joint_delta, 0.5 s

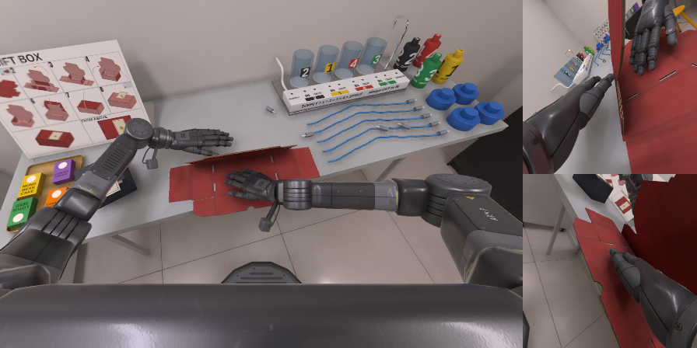R joints 51 32 -94 110 17 -42 46, 351 33 833, 10 13 -99, 57 80 17, 29, tips 55 104 74, 27 142 98, 5 154 102, -17 143 100, -39 121 88. L joints 33 37 -34 72 97 -62 -74, 503 192 859, 11 -29 -95, -27 91 -31, 35, tips 63 -99 77, 27 -144 96, 4 -153 102, -18 -145 97, -39 -121 87. Torso joints 378. Base. Head 0 58. Camera 60 1 1455, 53 0 -85, 0 -100 0

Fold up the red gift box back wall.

R513488484484539485490486t500500500i499500500m502484515r499498499l499502497 L527502538406518496484501t501500499i500500500m500500501r500500500l499500500 B500500500
